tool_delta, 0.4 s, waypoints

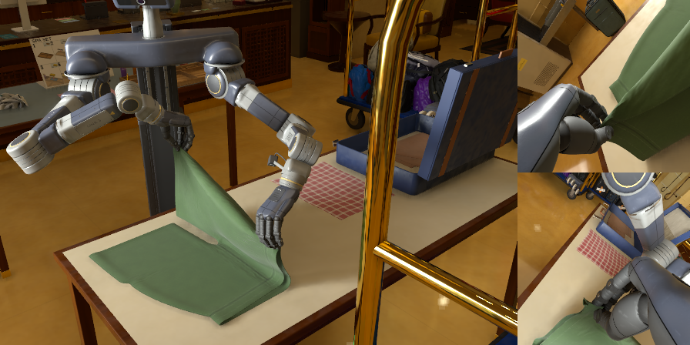R -241 599 1444, 14 98 11, 78 -18 60, 0, tips 13 35 123, 21 46 124, 5 48 126, -13 47 121, -28 49 109. L 26 720 1112, 10 99 -12, 79 0 61, 0, tips 18 -48 123, 20 -66 124, 3 -60 126, -12 -58 122, -28 -61 109. Base. Camera 866, -1 43 90, 100 2 0

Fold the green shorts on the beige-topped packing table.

R500494500499500499500t507535482i496480489m500488493r500500500l500500500 L500496501499499500500t503467479i500516495m501514494r500500500l500500500
